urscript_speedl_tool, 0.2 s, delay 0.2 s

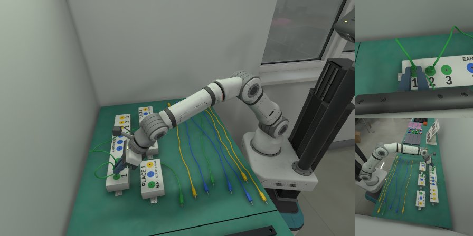R -224 540 441, -65 75 -12, -18 0 98, 11. Base. Camera 1424, -1 59 81, 100 1 0

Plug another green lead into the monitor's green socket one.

speedl(in_tool([-0.014, 0.000, 0.016, 0.00, 0.00, 0.00]), a=5)
rq_move(255)
set_base([0.000, 0.000, 0.00])
